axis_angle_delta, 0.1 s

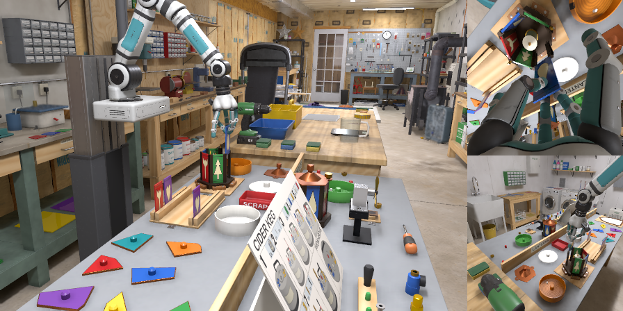R 534 6 246, 12 1 -99, 99 2 12, 2, tips 0 -7 146, 89 -29 145, 6 8 148, -5 8 148, -89 -29 145. Base. Camera 1043 -1468 554, -30 92 -26, 95 31 1

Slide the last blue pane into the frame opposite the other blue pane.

position: 0.0 0.0 -0.3; gripper: 0.0; thumb: -0.1 1.0 -0.6; index: 0.0 0.0 0.0; middle: -0.8 -1.4 -0.9; ring: 1.2 -1.2 -1.0; little: 0.0 0.0 0.0
base: 0.0 0.0 0.0
